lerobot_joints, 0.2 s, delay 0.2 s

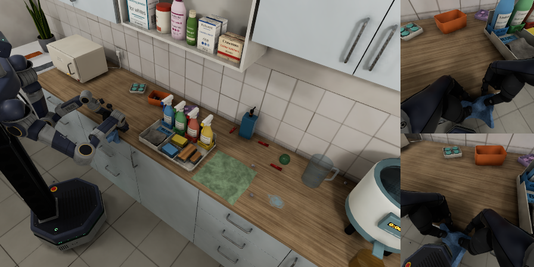R joints 32 64 -86 77 84 -64 23, 483 -29 37, -52 26 -82, 81 47 -36, 1, tips 20 33 125, 17 53 125, 7 45 62, -10 43 56, -22 42 51. L joints -54 17 37 105 -8 -89 59, 457 16 38, -3 -57 -82, -81 -47 36, 0, tips 9 -34 124, 18 -52 126, 7 -45 63, -10 -43 56, -22 -42 51. Torso joints 635. Base. Camera 422 -1303 1197, 34 63 -70, 91 -41 7
{"right_j1.pos": 32.3, "right_j2.pos": 64.3, "right_j3.pos": -86.2, "right_j4.pos": 76.9, "right_j5.pos": 83.6, "right_j6.pos": -64.4, "right_j7.pos": 23.4, "right_grip.pos": 1, "right_thumb_x.pos": 20.1, "right_thumb_y.pos": 33.1, "right_thumb_z.pos": 125.1, "right_index_x.pos": 17.5, "right_index_y.pos": 53.3, "right_index_z.pos": 124.9, "right_middle_x.pos": 6.7, "right_middle_y.pos": 45.3, "right_middle_z.pos": 62.5, "right_ring_x.pos": -10.0, "right_ring_y.pos": 43.2, "right_ring_z.pos": 55.8, "right_little_x.pos": -21.8, "right_little_y.pos": 41.6, "right_little_z.pos": 50.9, "left_j1.pos": -54.2, "left_j2.pos": 16.6, "left_j3.pos": 36.9, "left_j4.pos": 105.4, "left_j5.pos": -7.5, "left_j6.pos": -88.9, "left_j7.pos": 58.6, "left_grip.pos": 0, "left_thumb_x.pos": 9.3, "left_thumb_y.pos": -33.9, "left_thumb_z.pos": 123.5, "left_index_x.pos": 18.1, "left_index_y.pos": -52.0, "left_index_z.pos": 125.9, "left_middle_x.pos": 6.7, "left_middle_y.pos": -45.1, "left_middle_z.pos": 62.6, "left_ring_x.pos": -10.2, "left_ring_y.pos": -43.0, "left_ring_z.pos": 56.0, "left_little_x.pos": -21.9, "left_little_y.pos": -42.1, "left_little_z.pos": 51.1, "t1.pos": 635.0, "forward.pos": 0.0, "left.pos": 0.0, "turn_left.pos": 0.0}

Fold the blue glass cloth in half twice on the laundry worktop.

{"right_j1.pos": 16.3, "right_j2.pos": 68.5, "right_j3.pos": -81.9, "right_j4.pos": 55.0, "right_j5.pos": 89.3, "right_j6.pos": -65.8, "right_j7.pos": 17.3, "right_grip.pos": 0, "right_thumb_x.pos": 16.4, "right_thumb_y.pos": 48.1, "right_thumb_z.pos": 120.2, "right_index_x.pos": 18.9, "right_index_y.pos": 41.7, "right_index_z.pos": 120.3, "right_middle_x.pos": 6.7, "right_middle_y.pos": 45.1, "right_middle_z.pos": 63.1, "right_ring_x.pos": -10.2, "right_ring_y.pos": 43.5, "right_ring_z.pos": 55.6, "right_little_x.pos": -21.3, "right_little_y.pos": 41.3, "right_little_z.pos": 51.3, "left_j1.pos": -43.7, "left_j2.pos": 27.4, "left_j3.pos": 41.1, "left_j4.pos": 93.8, "left_j5.pos": -7.3, "left_j6.pos": -88.8, "left_j7.pos": 45.3, "left_grip.pos": 0, "left_thumb_x.pos": 16.3, "left_thumb_y.pos": -46.8, "left_thumb_z.pos": 120.0, "left_index_x.pos": 19.2, "left_index_y.pos": -37.6, "left_index_z.pos": 120.1, "left_middle_x.pos": 6.7, "left_middle_y.pos": -44.3, "left_middle_z.pos": 63.3, "left_ring_x.pos": -10.4, "left_ring_y.pos": -43.2, "left_ring_z.pos": 55.9, "left_little_x.pos": -21.3, "left_little_y.pos": -41.3, "left_little_z.pos": 51.4, "t1.pos": 635.8, "forward.pos": -0.1, "left.pos": 0.1, "turn_left.pos": 0.0}
